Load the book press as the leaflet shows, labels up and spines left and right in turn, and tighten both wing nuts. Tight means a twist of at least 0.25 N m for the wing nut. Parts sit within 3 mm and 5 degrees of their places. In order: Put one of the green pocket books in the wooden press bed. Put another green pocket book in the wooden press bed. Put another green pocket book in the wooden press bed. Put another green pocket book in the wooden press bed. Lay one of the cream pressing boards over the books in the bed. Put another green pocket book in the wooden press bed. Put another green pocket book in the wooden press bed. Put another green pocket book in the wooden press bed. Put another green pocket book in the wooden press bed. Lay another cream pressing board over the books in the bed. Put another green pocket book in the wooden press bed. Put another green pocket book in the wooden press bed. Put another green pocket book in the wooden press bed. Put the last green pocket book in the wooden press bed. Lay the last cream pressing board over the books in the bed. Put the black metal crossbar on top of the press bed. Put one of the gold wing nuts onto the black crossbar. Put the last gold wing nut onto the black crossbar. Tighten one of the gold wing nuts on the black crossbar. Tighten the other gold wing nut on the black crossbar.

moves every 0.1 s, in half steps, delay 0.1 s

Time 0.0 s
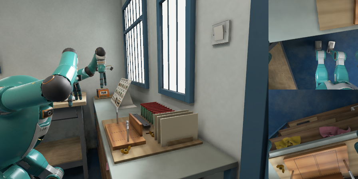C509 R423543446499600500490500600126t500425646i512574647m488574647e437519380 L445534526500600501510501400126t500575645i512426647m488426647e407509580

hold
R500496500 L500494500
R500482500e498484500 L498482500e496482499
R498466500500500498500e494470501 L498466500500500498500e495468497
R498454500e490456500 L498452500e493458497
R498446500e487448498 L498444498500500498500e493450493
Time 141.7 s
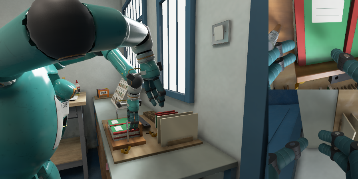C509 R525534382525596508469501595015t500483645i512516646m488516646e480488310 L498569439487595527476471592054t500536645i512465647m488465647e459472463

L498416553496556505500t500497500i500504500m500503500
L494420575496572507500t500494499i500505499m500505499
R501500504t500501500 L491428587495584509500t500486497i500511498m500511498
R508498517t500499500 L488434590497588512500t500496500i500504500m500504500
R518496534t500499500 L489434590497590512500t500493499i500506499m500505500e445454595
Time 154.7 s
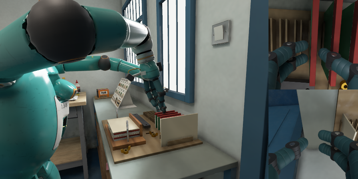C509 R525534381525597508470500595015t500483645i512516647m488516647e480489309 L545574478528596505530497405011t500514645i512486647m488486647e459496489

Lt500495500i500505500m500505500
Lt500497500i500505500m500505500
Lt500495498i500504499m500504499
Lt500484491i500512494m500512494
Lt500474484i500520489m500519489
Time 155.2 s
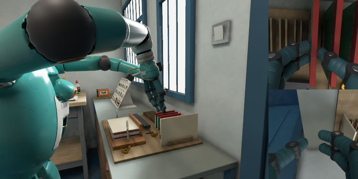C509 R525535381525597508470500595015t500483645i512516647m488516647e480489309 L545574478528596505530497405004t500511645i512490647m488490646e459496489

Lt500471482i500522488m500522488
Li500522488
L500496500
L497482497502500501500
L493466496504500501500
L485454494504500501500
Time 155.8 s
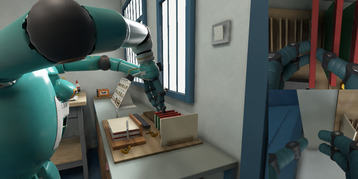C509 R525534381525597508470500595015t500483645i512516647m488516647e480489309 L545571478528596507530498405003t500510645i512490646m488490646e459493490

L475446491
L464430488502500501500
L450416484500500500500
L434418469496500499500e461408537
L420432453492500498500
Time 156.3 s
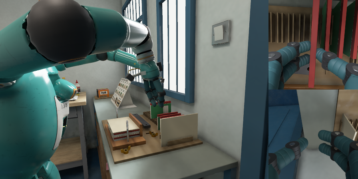C509 R525534381525597508470500595015t500483645i512516647m488516647e480489309 L535553474528596508530499405002t500510644i512490646m488490646e452472498

L407452439488500497500
L400470427484500498500
L395486421482500497500
L396496419481500495500e465458513
L394508417481500495500e474464503
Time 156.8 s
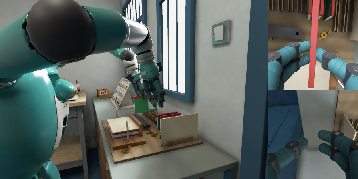C509 R525535381525597508470500595015t500483645i512516647m488516647e480489309 L508544456532595496530486406002t500510644i512490646m488490646e440456505

L397518422482500497500e487476496
L407530431484500498500e500492492
L425532442487500496500t500473484e509502490
L452536462490500499500e517514490
L480536484
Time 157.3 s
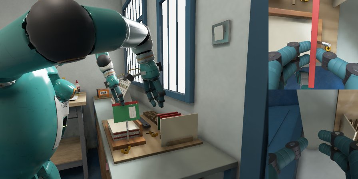C509 R525534381525597508470500595015t500483645i512516647m488516647e480489309 L484550437536592483529471409002t500510644i512490646m488490646e441454503

L495522496
hold
hold
L500500500
hold
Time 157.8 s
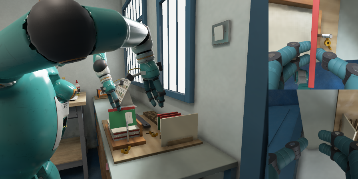C509 R524534381525597508470500595015t500483645i512516647m488516647e480489309 L482554436536592482530470409002t500510644i512490646m488490646e442456503

hold
hold
L507508504502500499500
L514518508504498499500
L514522508504498499500
L511520505502498499500t500479489i500517492m500517492
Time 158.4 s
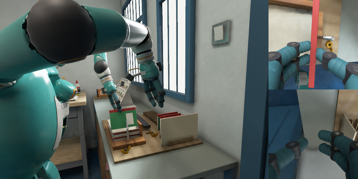C509 R525534381525597508470500595015t500483645i512516647m488516647e480489309 L484557437536592484530472409002t500510644i512490646m488490646e444458502

L505512504t500493497i500506498m500506498
Lt500501500i500499500m500499500
Lt500502500i500498500m500498500
Lt500503500i500497500m500497500
Lt500504500i500496500m500496500
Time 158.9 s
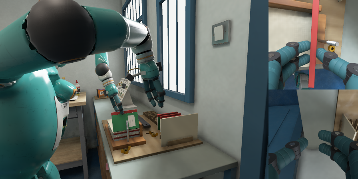C509 R524534381525597508470500595015t500483645i512516647m488516647e480489309 L485559438537592485531473409007t500512645i512488647m488488646e445460502

Lt500512500i500489500m500489500
Lt500510500m500491500
Li500493500m500493500
hold
L500502500499500502500t500504500i500496499m500495500
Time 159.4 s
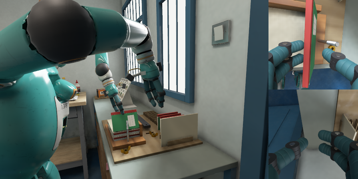C509 R525534381525597508470500595015t500483645i512516647m488516647e480489309 L485559438537592485531473409029t500523645i512477647m488478646e445460502

L502506499498504508500t500512500i500488499m500488500
L504512499497508512500t500512501i500488500m500487500
L502516507494508513500e498506506
L499520518494508515500t500504500
L497524526494510513500
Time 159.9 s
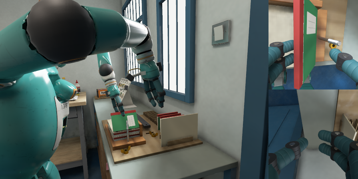C509 R525534381525596508470500595015t500483645i512516647m488516647e480489309 L486562438527594480529472408053t500535646i512465647m488465646e445461503

L494532529494510513500
L493536531494508515500
L492540529494508515500
L491536525
L493526525499502502500
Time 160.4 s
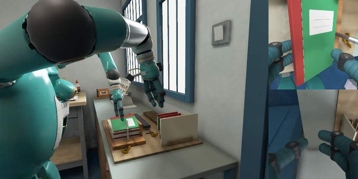C509 R525535381525597508470500595015t500483645i512516647m488516647e480489309 L483571446513595473525471408055t500536645i512465647m488464646e444471512

L491516526
L490508528
L492502521
L498500508
hold
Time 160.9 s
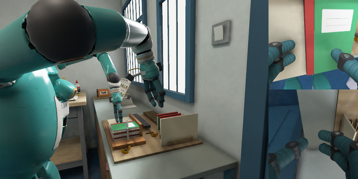C509 R525534381525597508470500595015t500483645i512516647m488516647e480489309 L481574452513595473524471408055t500536645i512465647m488464646e441472516

hold
hold
hold
L503474503m500501500e492480500
L512448508502500499500t500496500i500504500m500504500
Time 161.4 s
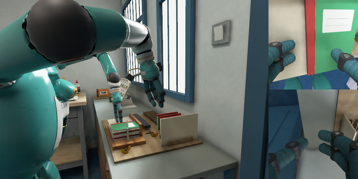C509 R525535381525597508470500595015t500483645i512516647m488516647e480489309 L482570453513595473525471408055t500536645i512465647m488465646e441471516

L541438516507498498500m500503500
L575446523511496497500t500488498i500510499m500509499
L603460526514496494500t500495500i500505500m500505500
L619476529517496492500t500496500i500505500m500508500
L621490529519496493500t500497501i500504500m500504500
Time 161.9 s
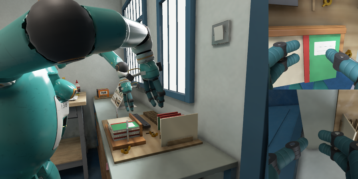C509 R525535381525597508470500595015t500483645i512516647m488516647e480489309 L507559460518597486526481405038t500528645i512473647m488473646e443468511

L623500530519494493500i500505500m500508500e550528441
L623508530517494492500t500496500i500505500m500504500e552540433
L618516531519496493500t500496500i500505500m500504500e551554429
L608520528517496492500t500495500i500505500m500504500e546562425
L589530523514496494500i500505500m500504500
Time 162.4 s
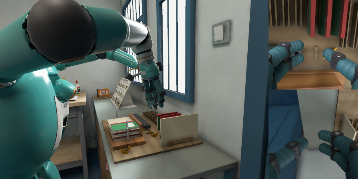C509 R525535381525597508470500595015t500483645i512516647m488516647e480489309 L539563468524597501530494405025t500521645i512480647m488480646e457482492

L555530513510496494500t500496500i500505500m500504500
L521534506t500497499i500502499m500502499
L507522504t500487496i500509497m500509498
Lt500497499i500503499m500502499
Lt500490496i500509497m500508497
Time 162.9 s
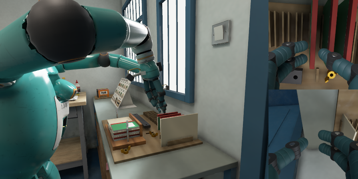C509 R525534381525597508470500595015t500483645i512516647m488516647e480489309 L544568469526597505531496405009t500513643i512487645m488486645e460490485

L500502500t500505503i500497502m500497502
Lm500497502
hold
L500502500t500503501
L500512500
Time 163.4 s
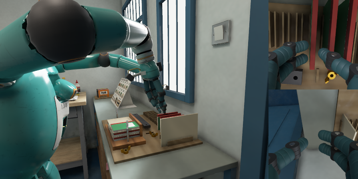C509 R525534381525597508470500595015t500483645i512516647m488516647e480489309 L544568469526596505531497405015t500517646i512485647m488484646e460490485

L498524499
L498528499500502500500
L500522500t500495500i500504500m500504500
L500512500i500505500m500505500
Lt500494500i500505500
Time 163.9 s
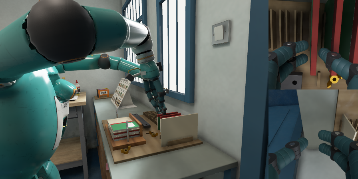C509 R525534381525597508470500595015t500483645i512516647m488516647e480489309 L544574469526596505530497405009t500513646i512488647m488487647e460494485

Lt500494500i500505500m500505500
Lt500499500i500505500m500505500
Lt500494497i500504498m500504498
Lt500483491i500513494m500512494
Lt500472484i500519490m500519490
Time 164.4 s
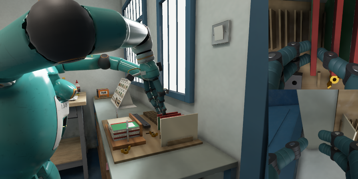C509 R525534381525597508470500595015t500483645i512516647m488516647e480489309 L544574469526597505530497405004t500512646i512490647m488490646e460494485

Lt500470482i500522488m500521489
Lm500521489
L500496500t500472483i500523488m500522489
L497484497504500501500
L493470496506500502500
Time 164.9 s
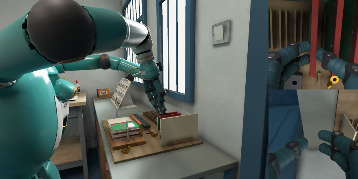C509 R525534381525597508470500595015t500483645i512516647m488516647e480489309 L543572469525597506530498405003t500510645i512490646m488490646e460493484

L487458494504500501500
L479450492502500501500
L466434488
L452424485
L430428485496502499500
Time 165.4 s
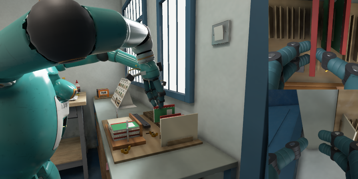C509 R525534381525597508470500595015t500483645i512516647m488516647e480489309 L536557466525596508530500405003t500510645i512490646m488490646e456477490

L406444486492502498500e446412560
L389460490487502496500e436420567
L380474492484502498500e429436570
L375488493482504497500e427452569
L374494490483504495500
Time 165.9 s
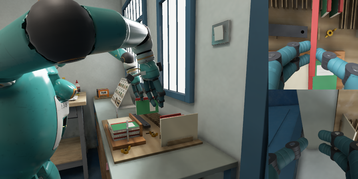C509 R525534381525597508470500595015t500483645i512516647m488516647e480489309 L505547463529596496528487405003t500510645i512490646m488490646e439456508

L372506491482502497500
L378512491482502497500
L390518492484504498500
L408522493488504499500e456506538
L439524496492502498500e477510523
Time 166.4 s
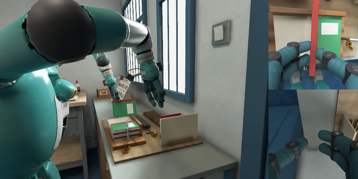C509 R524534381525597508470500595015t500483645i512516647m488516647e480489309 L474551461532593481524472407003t500510645i512490646m488490646e422454523

L468524497496500499500e494514513
L486518498
hold
hold
hold
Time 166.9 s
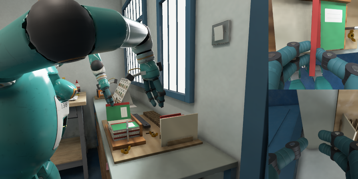C509 R525534381525597508470500595015t500483645i512516647m488516647e480489309 L470554460533592479524471408003t500510645i512490646m488490646e421456525

L500500500
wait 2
L507510504
L513520506502498501500
L511522505
L507518504t500479488i500518491m500517492
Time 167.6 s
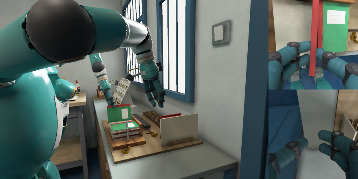C509 R525535381525597508470500595015t500483645i512516647m488516647e480489309 L472558461532593481525472407003t500510645i512490646m488490646e424458524

L503510503501500498500t500492497i500506498m500506498
L502504501t500501500i500499500m500499500
Lt500502500i500498500m500498500
Lt500503500i500497500m500497500
Lt500504500i500496500m500496500
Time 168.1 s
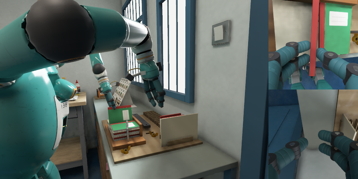C509 R525534381525597508470500595015t500483645i512516647m488516647e480489309 L472559461533592481525472407008t500513645i512488647m488488646e425460524

Lt500512500i500489500m500489500
Lt500510500
Lm500493500
Li500497500
Lt500504500i500497500m500496500
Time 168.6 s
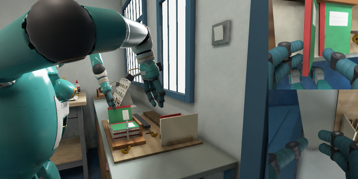C509 R525534381525597508470500595015t500483645i512516647m488516647e480489309 L472559461533592481525472407029t500523645i512477647m488478646e425460524

L501506498498500506500t500512500i500489500m500488500
L502512499497502512500t500512500i500488500m500488500
L502516509496502513500
L498520516494502513500t500504500
L494526523494502513500t500502500m500498500e492526521
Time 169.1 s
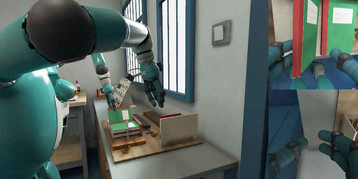C509 R525534381525597508470500595015t500483645i512516647m488516647e480489309 L472563463523595477526471408054t500536645i512465647m488465646e426461524

L492530529494502513500e491532525
L493536531496502513500
L494540529497502512500
L493534525498502508500
L492528523
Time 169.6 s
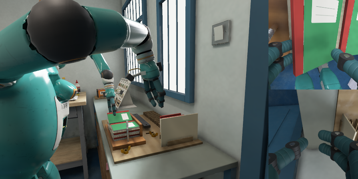C509 R525534381525597508470500595015t500483645i512516647m488516647e480489309 L470572470513596474528471408055t500536645i512464647m488465646e425469529

L491516526
L491508531
L494502521
hold
hold
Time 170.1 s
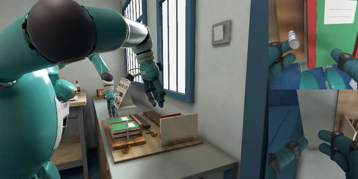C509 R524534381525597508470500595015t500483645i512516647m488516647e480489309 L468574476513596474528471408055t500536645i512464647m488465646e421470532

hold
hold
L496500484
L496500468
L509500469
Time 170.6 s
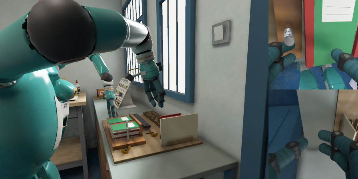C509 R524534381525597508470500595015t500483645i512516647m488516647e480489309 L468574471513596474528471408055t500537645i512465647m488465646e423470531

L518500480
L515500490
L507500496
Le504494495
L500498500
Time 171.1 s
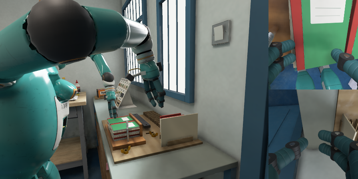C509 R525534381525597508470500595015t500483645i512516647m488516647e480489309 L470574470513596474528471408055t500537645i512464647m488465646e427470528

L497492503
L493482509
L495462509
L507446504501500498500t500496500i500504500m500504500
L545444496505498495500t500492499i500506499m500505499
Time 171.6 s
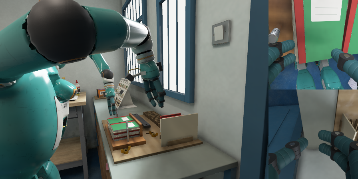C509 R524534381525597508470500595015t500483645i512516647m488516647e480489309 L470566471514596474528471408054t500536646i512465647m488465647e422466530

L584452490512498495500t500497500i500503500m500503500
L614466486514498494500t500495500i500505500m500505500e563486445
L625482485515498492500t500496500i500505500e574496435
L627492483515498490500m500504500e575508432
L627498483515496490500t500495500i500505500m500504500e574520429
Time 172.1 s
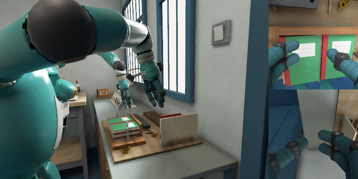C509 R525535381525597508470500595015t500483645i512516647m488516647e480489309 L500559468520597486528481406039t500528645i512472647m488472646e438464515

L629502484515496490500t500496500i500505500m500504500e571530424
L627512483515496490500t500496500i500505500m500508500e568542419
L623518482515496490500t500496500i500505500m500504500e563554416
L621520484515498490500t500496500i500505500m500504500e558564410
L607524488513498491500t500496500i500505500m500504500
